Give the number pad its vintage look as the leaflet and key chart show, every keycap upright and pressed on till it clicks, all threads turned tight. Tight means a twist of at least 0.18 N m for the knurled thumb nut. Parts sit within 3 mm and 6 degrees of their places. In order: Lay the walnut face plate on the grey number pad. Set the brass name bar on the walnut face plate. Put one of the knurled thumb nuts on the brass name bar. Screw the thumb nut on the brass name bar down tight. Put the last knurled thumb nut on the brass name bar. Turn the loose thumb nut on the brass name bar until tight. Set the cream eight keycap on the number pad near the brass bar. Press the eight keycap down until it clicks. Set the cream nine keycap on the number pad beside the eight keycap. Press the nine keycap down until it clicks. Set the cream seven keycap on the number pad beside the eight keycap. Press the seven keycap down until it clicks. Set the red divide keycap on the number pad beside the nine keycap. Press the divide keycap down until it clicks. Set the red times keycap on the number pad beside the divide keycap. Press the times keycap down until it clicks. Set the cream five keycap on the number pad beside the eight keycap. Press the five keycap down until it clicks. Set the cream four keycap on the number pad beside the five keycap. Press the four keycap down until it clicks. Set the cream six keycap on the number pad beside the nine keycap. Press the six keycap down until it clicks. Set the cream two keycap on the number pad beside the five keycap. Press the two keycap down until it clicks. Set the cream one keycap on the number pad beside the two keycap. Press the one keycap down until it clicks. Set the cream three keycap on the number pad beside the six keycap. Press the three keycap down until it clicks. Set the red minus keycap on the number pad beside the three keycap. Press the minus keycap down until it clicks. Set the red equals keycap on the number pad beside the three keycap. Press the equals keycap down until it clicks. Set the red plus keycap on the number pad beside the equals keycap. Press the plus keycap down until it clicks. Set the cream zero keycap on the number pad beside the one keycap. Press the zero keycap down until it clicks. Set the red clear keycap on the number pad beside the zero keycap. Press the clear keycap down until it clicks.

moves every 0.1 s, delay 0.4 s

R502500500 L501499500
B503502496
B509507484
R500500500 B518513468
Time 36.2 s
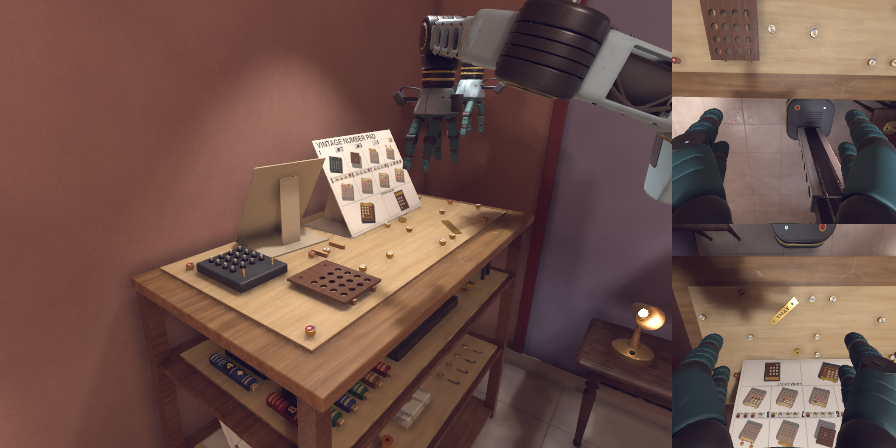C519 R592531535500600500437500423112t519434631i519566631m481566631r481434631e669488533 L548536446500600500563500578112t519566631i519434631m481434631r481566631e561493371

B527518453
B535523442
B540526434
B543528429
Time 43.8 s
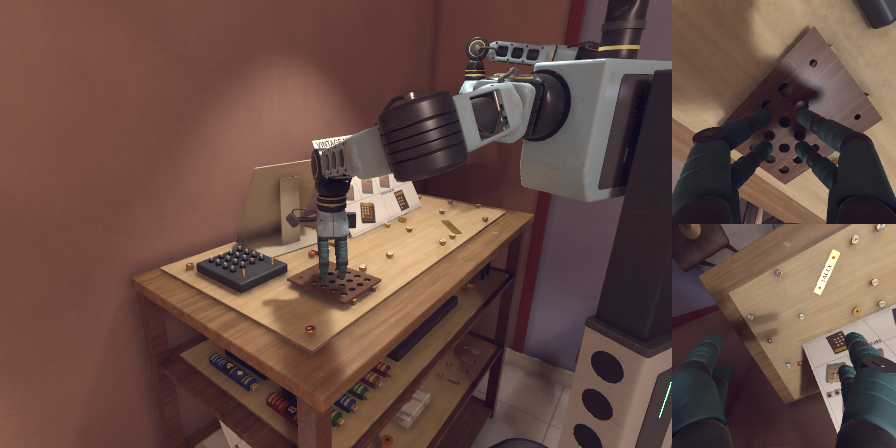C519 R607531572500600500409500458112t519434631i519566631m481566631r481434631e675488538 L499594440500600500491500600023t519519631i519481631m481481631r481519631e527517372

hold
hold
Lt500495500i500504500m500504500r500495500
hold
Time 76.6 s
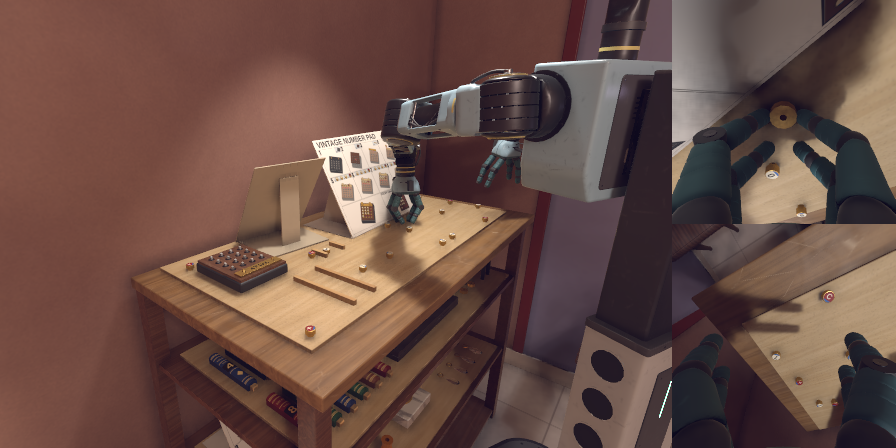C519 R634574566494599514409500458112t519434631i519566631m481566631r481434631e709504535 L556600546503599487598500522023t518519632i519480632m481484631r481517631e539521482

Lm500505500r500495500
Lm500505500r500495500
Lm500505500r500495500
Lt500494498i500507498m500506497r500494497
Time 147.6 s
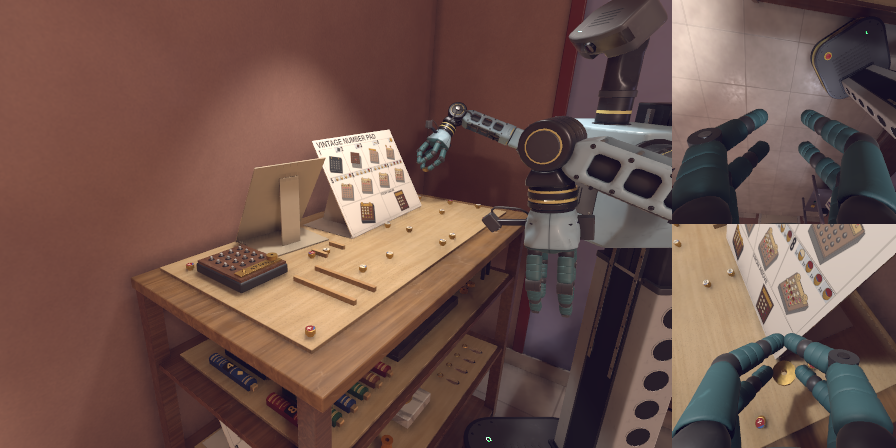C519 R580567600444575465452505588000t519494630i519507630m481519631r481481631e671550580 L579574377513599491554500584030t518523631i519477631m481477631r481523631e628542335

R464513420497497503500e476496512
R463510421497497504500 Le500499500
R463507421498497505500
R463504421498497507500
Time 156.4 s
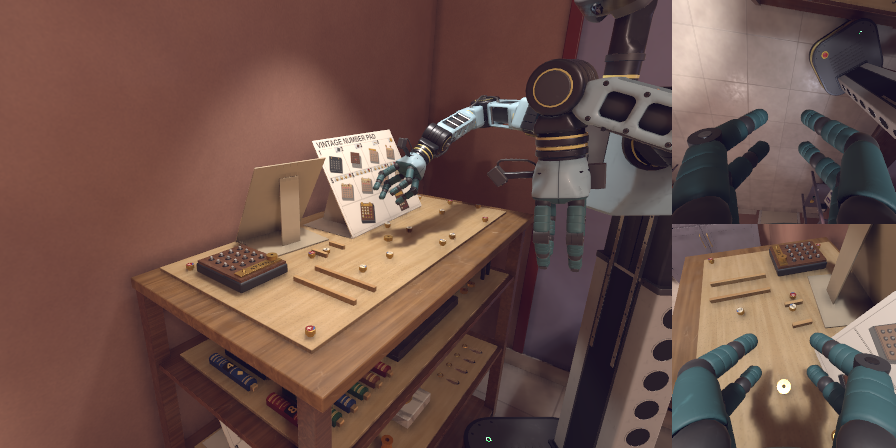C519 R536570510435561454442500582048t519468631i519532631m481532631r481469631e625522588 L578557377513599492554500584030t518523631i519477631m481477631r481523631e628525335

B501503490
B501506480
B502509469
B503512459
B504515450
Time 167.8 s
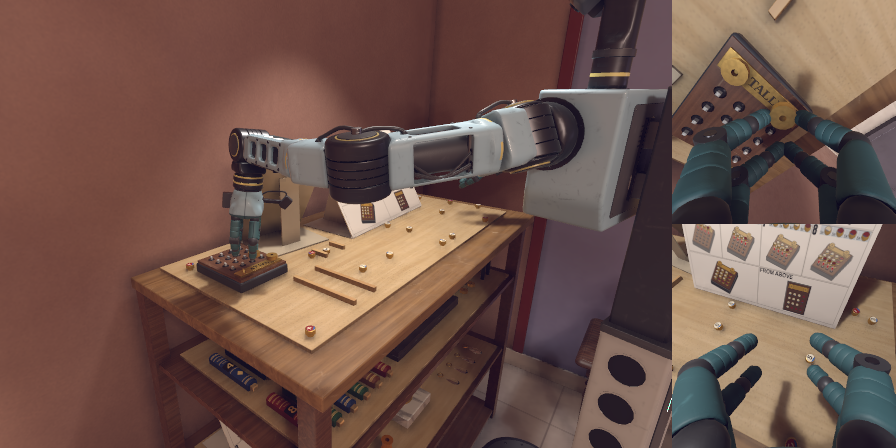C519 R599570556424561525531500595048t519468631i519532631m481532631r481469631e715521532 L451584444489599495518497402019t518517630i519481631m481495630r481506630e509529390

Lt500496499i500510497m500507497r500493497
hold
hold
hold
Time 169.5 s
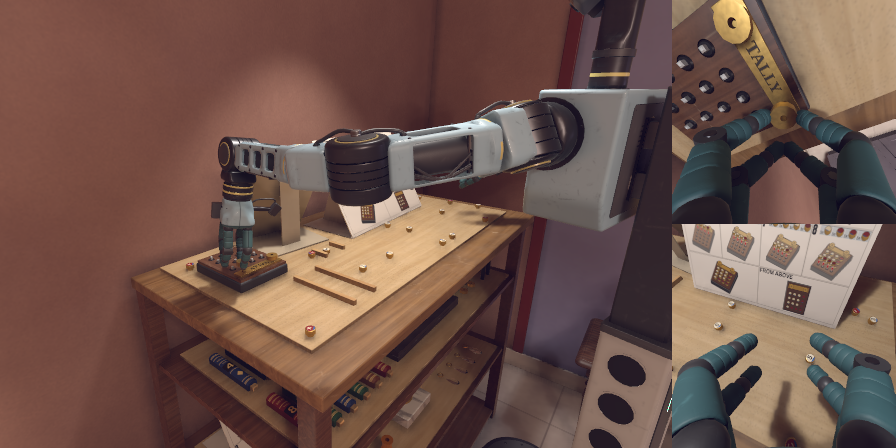C519 R599570556424561525531500595048t519468631i519532631m481532631r481469631e715521532 L447588441487599494538500408021t518518631i519481631m481494631r481506630e509530390

hold
L501500500501508500500t500493498i500511496m500509496r500491496
L500501502501519500500t500490497i500516494m500514493r500486493
L500500505500539501500i500517494
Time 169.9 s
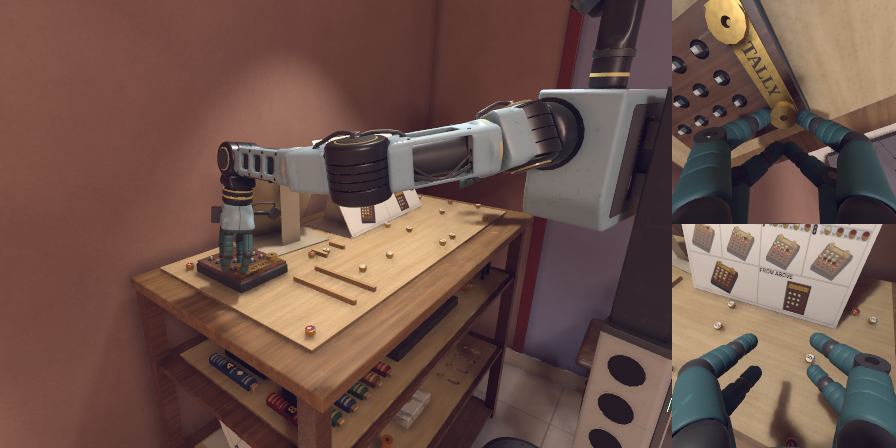C519 R599570556424561525531500595048t519468631i519532631m481532631r481469631e715521532 L447590440488599494538500408021t518518631i519481631m481494631r481506630e509530391

L500500508500556501500t500489496i500519492m500516491r500484491
L502500510500569501500t500486495i500522491m500519489r500481490
L504500510500574500500t500484494i500525489m500522487r500478487
L506500509501576500500t500482492i500528486m500525484r500475484
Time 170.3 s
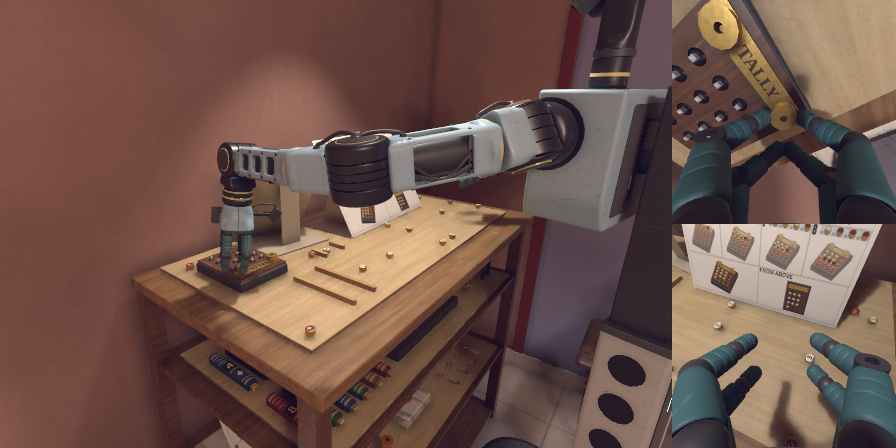C519 R599570556424561525531500595048t519468631i519532631m481532631r481469631e715521532 L447590441487599497527500404020t518518631i519481631m481495631r481506630e510530390

L508500508501577500500t500479491i500530484m500528481r500473482
L510500507501577501500t500477489i500533481m500530478r500470479
L511500505501577501500
L512500503501577501500
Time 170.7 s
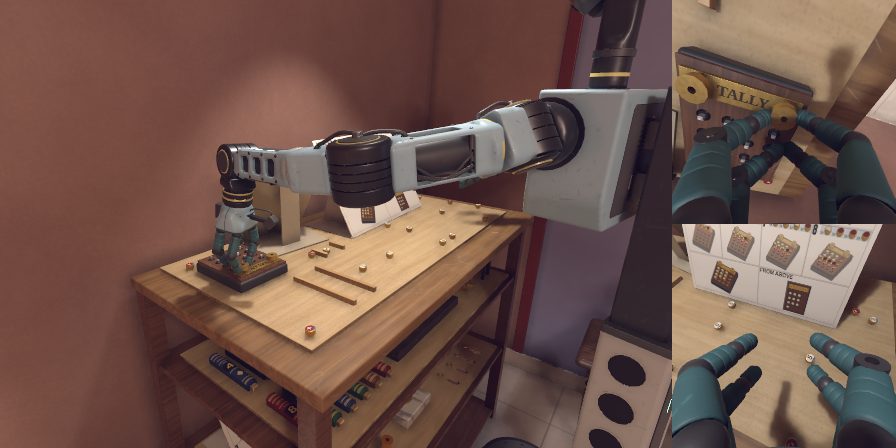C519 R599570556424561525531500595048t519468631i519532631m481532631r481469631e715521532 L447590444487599505464500407019t518517631i519482631m481495630r481505630e510530389

L513500500501577501500t500478490e497501508
L513500498501577501500e496500510
L512500496500577501500e497499510
L511500494500577500500
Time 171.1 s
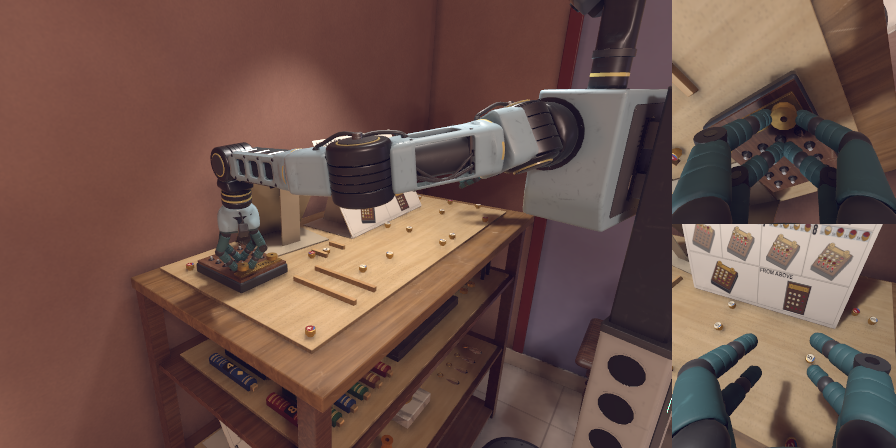C519 R599570556424561525531500595048t519468631i519532631m481532631r481469631e715521532 L450590447497599514403501478018t518517630i519482631m481495630r481505630e510530389

L509500492500577500500
L507500490500577500500
L505500489501577500500
L503500489501576500500
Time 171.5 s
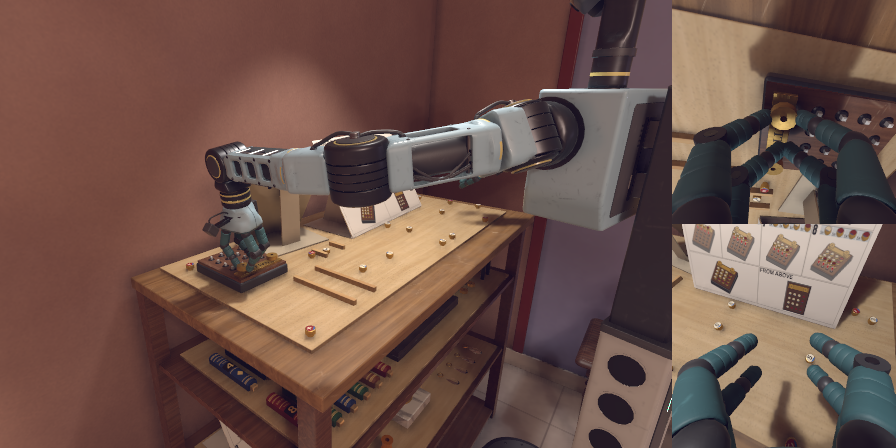C519 R599570556424561525531500595048t519468631i519532631m481532631r481469631e715521532 L454590446507599513414500551018t518517630i519482631m481495630r481505630e509530391

L501500489500576500500
L498500489500577500500
L496500490500577500500
L494500492500577500500
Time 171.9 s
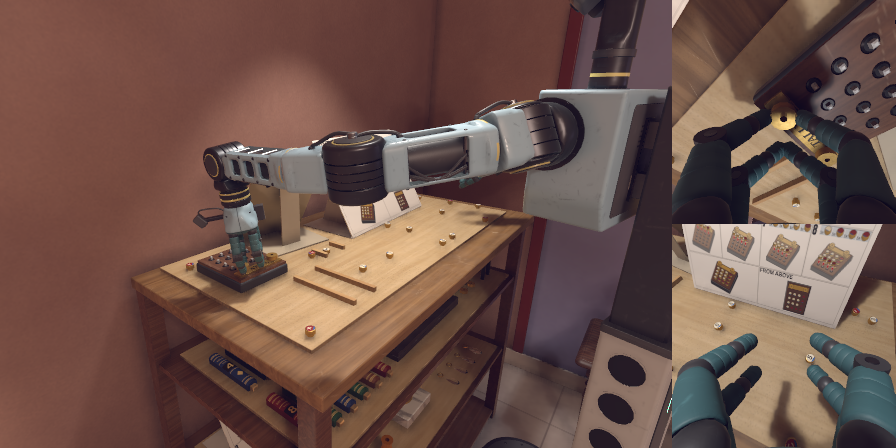C519 R599570556424561525531500595048t519468631i519532631m481532631r481469631e715521532 L456590443514599503483499599018t518517630i519482631m481495630r481505630e509531394

L492500493500577501500
L491500495500577501500
L491500497500576501500
L492500499500567500500
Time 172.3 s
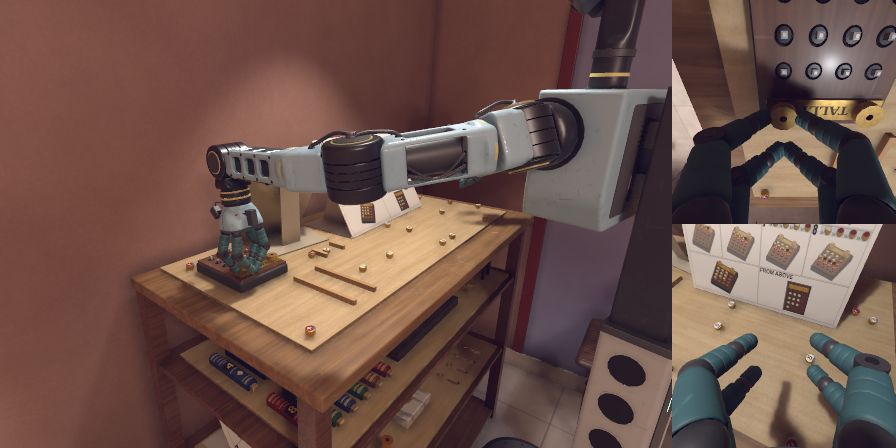C519 R599570556424561525531500595048t519468631i519532631m481532631r481469631e715521532 L455591439511599491572499570018t518517630i519482631m481495630r481505630e508531396

L493500501500555500500
L496499501500535500500
L499499500500519500500
hold
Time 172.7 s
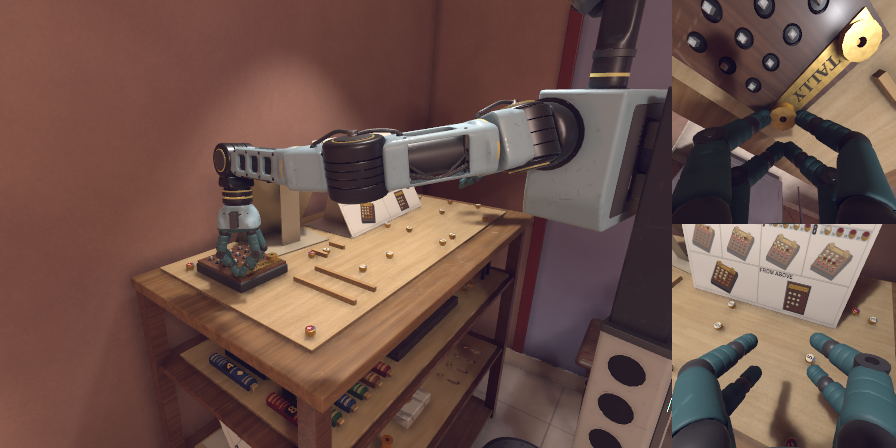C519 R599570556424561525531500595048t519468631i519532631m481532631r481469631e715521532 L451591438499599487600500491018t518516630i519482631m481495630r481505630e509530394

hold
hold
hold
L501500500500505500500t500489496i500518493m500516491r500484491
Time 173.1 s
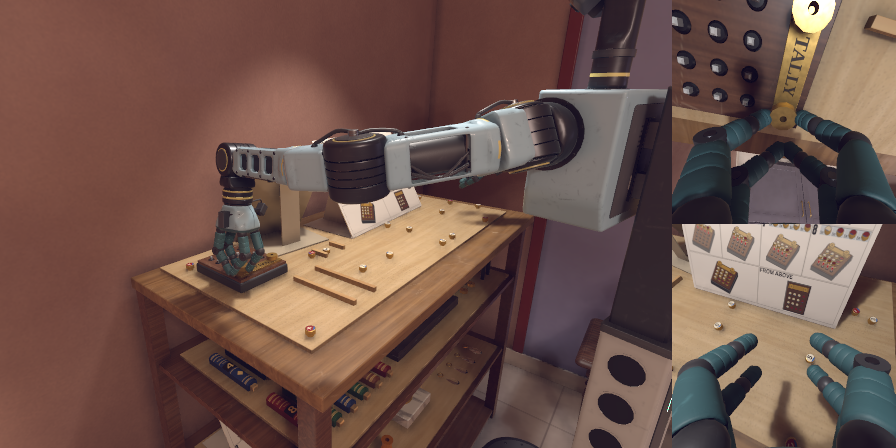C519 R599570556424561525531500595048t519468631i519532631m481532631r481469631e715521532 L449591438494599488589500454018t518516630i519482631m481495630r481505630e509530393

L500500500500510500500t500501500i500501500m500499500r500499500
L500500500500511500500t500502500i500498500m500498500r500502500
L500499500t500504500i500496500m500496500r500504500
L501498500500496500500t500507500i500494500m500489500r500512500
L503497499500483500500t500507500i500494499m500487500r500514500
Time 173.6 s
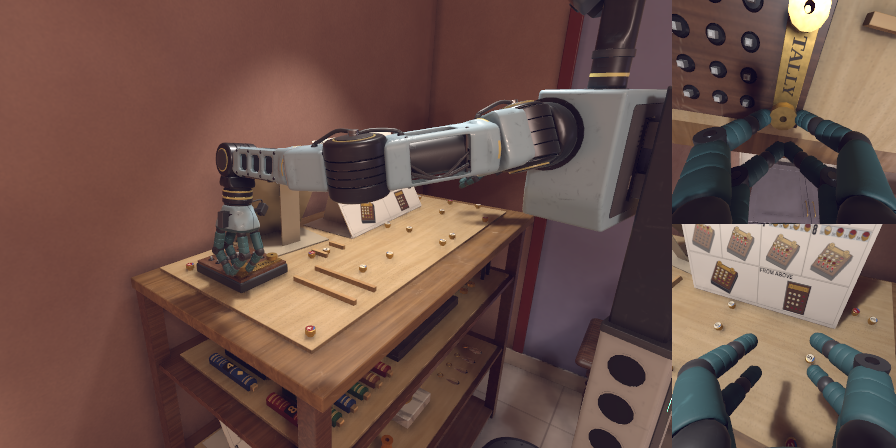C519 R599570556424561525531500595048t519468631i519532631m481532631r481469631e715521532 L449591438494599488587500450019t518517630i519481631m481495630r481505630e509530392

L506496498500463500500t500502501i500497500m500488501
L508497498500446500500t500498500i500503500
L510498499500434500500m500496500
L511500500499429500500t500498500
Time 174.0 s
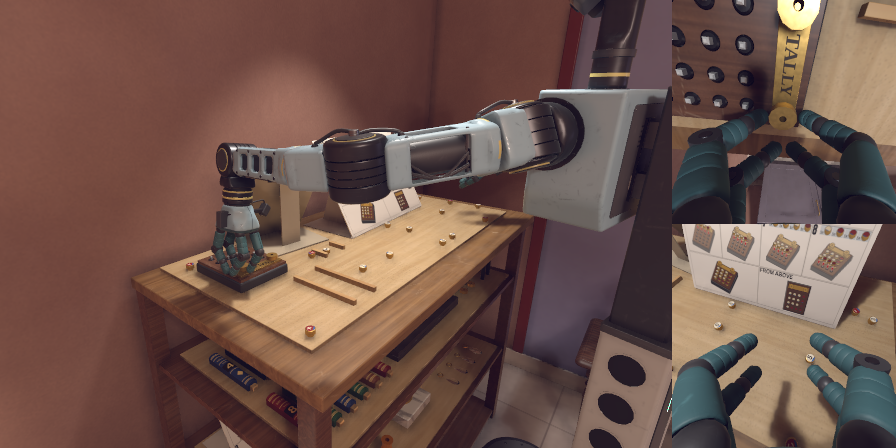C519 R599570556424561525531500595048t519468631i519532631m481532631r481469631e715521532 L449590438493599489585500447030t518522630i519476631m481488631r481512631e509530392

L511500502499427500500
L511499504499427500500
L509499505500427500500e499499503
L508499507500427500500
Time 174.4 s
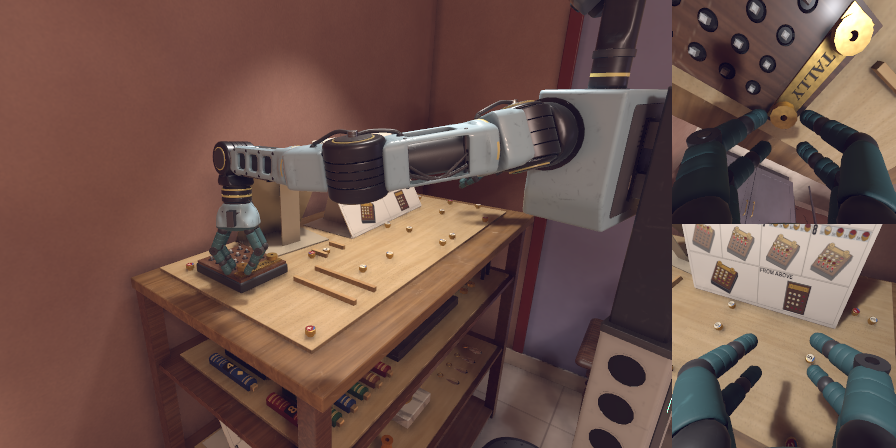C519 R599570556424561525531500595048t519468631i519532631m481532631r481469631e715521532 L451590438501599487600499503029t518522631i519477631m481479631r481521631e509530394

L506499508500426500500
L504499509500426500500
L502499509500426499500
L500499510500427499500
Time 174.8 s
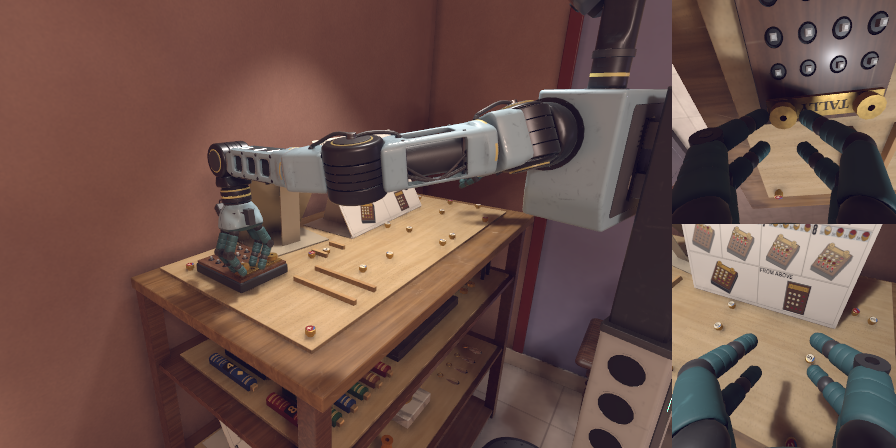C519 R599570556424561525531500595048t519468631i519532631m481532631r481469631e715521532 L455590439511599491566499575027t518522631i519478631m481478631r481521631e508531396

L498499509500427499500
L496499508500427500500
L494499507500426500500
L493499505500426500500
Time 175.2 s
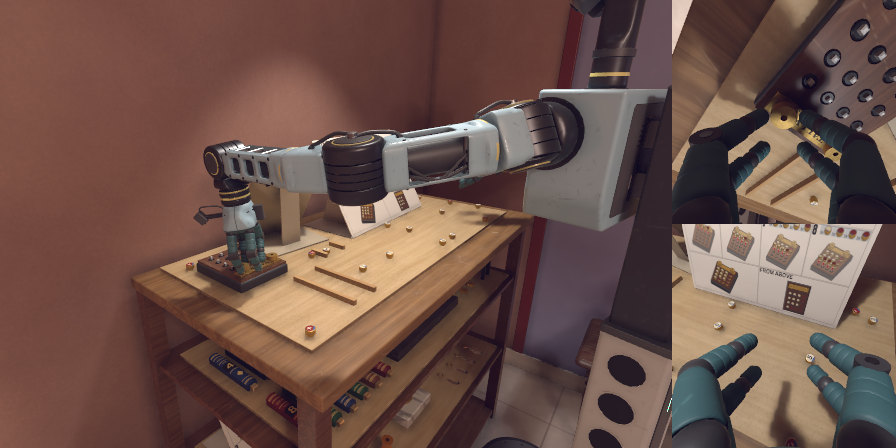C519 R599570556424561525531500595048t519468631i519532631m481532631r481469631e715521532 L456590442514599501498499600027t518522631i519478631m481478631r481521631e508531395

L492499504500426500500
L491499502500427499500
L491499500500427499500
L491499497500427500500
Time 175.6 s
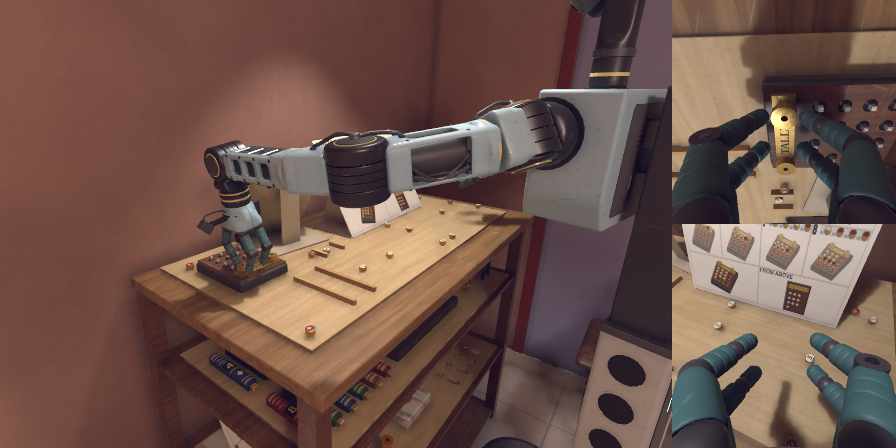C519 R599570556424561525531500595048t519468631i519532631m481532631r481469631e715521532 L454590446508599512419500558027t518522631i519478631m481478631r481521631e509531392

L492499495500426500500
L493499493500426500500
L495499492500426500500
L496500491500426500500e498498504
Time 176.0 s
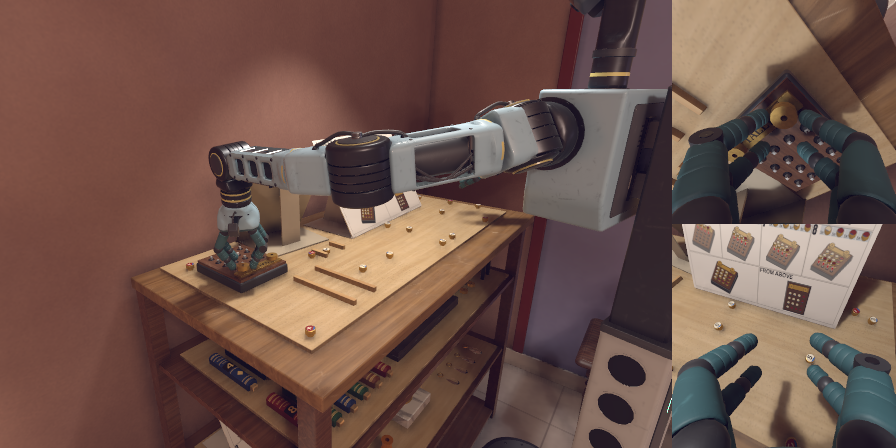C519 R599570556424561525531500595048t519468631i519532631m481532631r481469631e715521532 L450590447498599514402501480027t518522631i519478631m481478631r481521631e510530389

L498500490500426500500
L500499490500428500500
L502499491500436500500
L502499492500447500500
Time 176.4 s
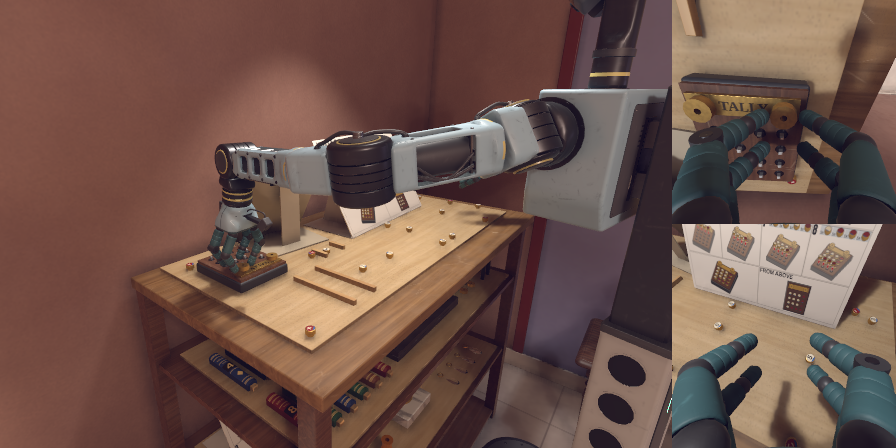C519 R599570556424561525531500595048t519468631i519532631m481532631r481469631e715521532 L448590444488599507449501414027t518522631i519478631m481478631r481521631e510530388

L502499495500465500500
hold
hold
hold
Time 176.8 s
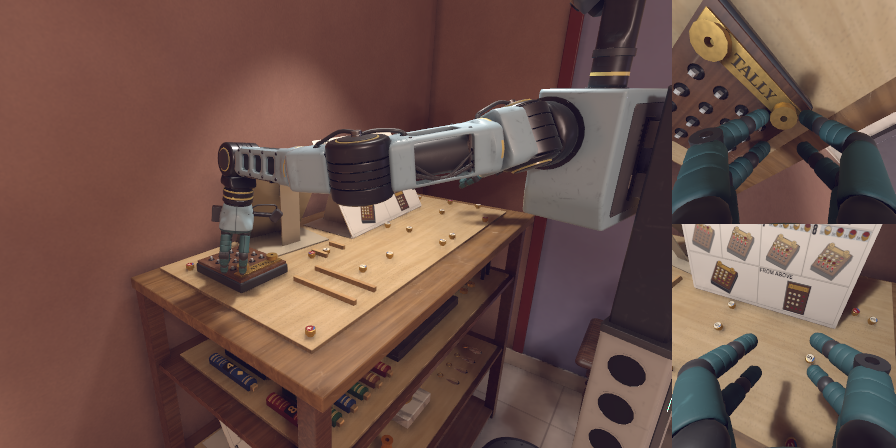C519 R599570556424561525531500595048t519468631i519532631m481532631r481469631e715521532 L447590442487599498517500401027t518522631i519478631m481478631r481521631e510530390

hold
hold
L501499500499504501500t500496500i500505500m500505500r500496500
L501499500499512501500
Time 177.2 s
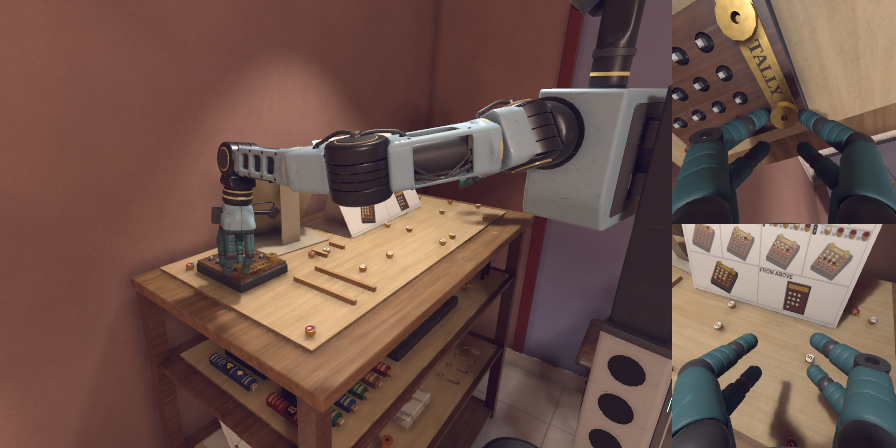C519 R599570556424561525531500595048t519468631i519532631m481532631r481469631e715521532 L447590440488599494546500411027t518522631i519478631m481478631r481521631e509530391

L500499503499531501500t500496500
L500499506500550500500t500501500i500499500m500504500r500496500
L501499508500564500500t500492497i500514495m500511496r500489496
L502499509500570500500t500484493i500526488m500523489r500477490
L504499509500572500500t500477489i500535481m500530482r500471483
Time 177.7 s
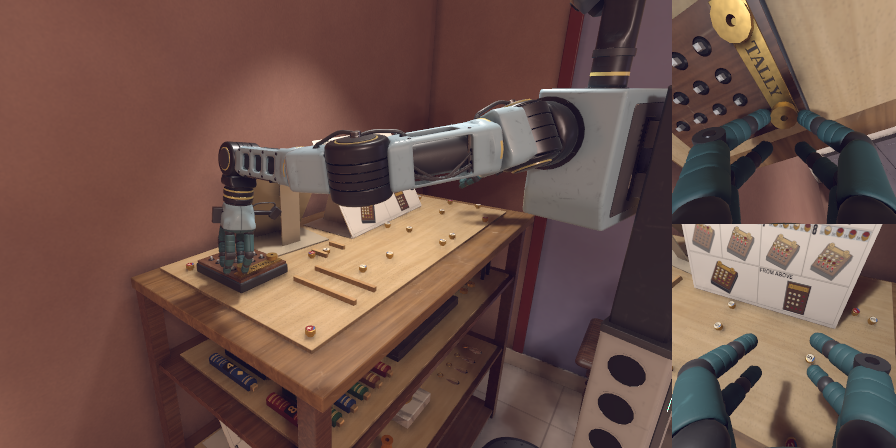C519 R599570556424561525531500595048t519468631i519532631m481532631r481469631e715521532 L447590441487599494539500408023t518519631i519480631m481482631r481519631e510530390

L505499508500573500500m500523486r500478487
L508498507500573500500t500479491m500519489r500482489
L509498506500573500500i500533483m500518490r500483490
L510498504500573500500i500532483m500517490
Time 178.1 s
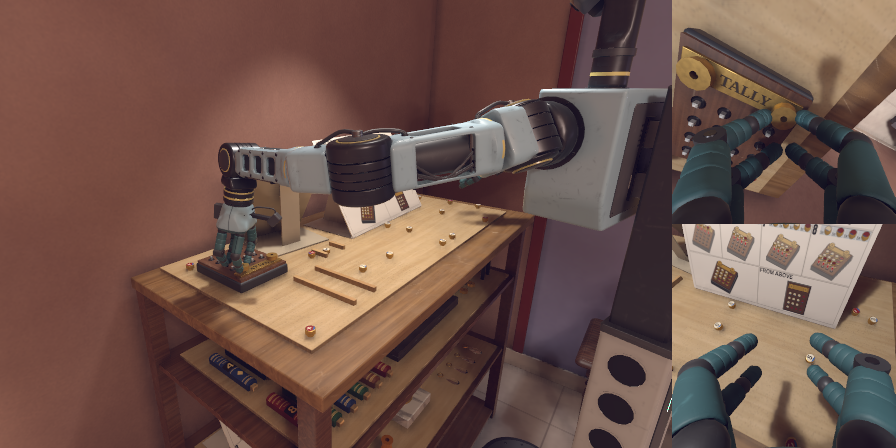C519 R599570556424561525531500595048t519468631i519532631m481532631r481469631e715521532 L447590443487599504471500404020t518518630i519482631m481494627r481506626e510530389

L511499502500573500500
L512499500500573500500t500481492i500531484m500516490r500484491
L512498498500573500500m500516491
L511498496500573500500
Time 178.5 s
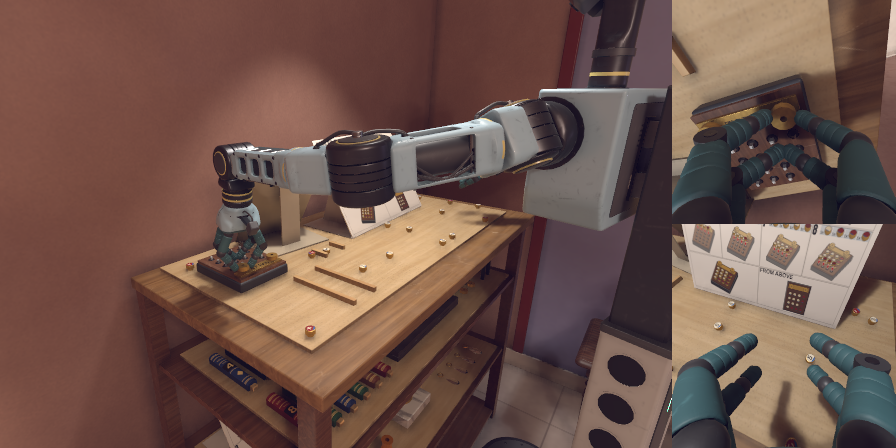C519 R599570556424561525531500595048t519468631i519532631m481532631r481469631e715521532 L449590446494599512410500456019t518517630i519482631m481495626r481505626e510530388

L510498494500573500500r500485491e497500511
L509498492500573500500e497499511
L508498491500573500500i500530485m500515491r500485492e497498510
L506498490500573500500
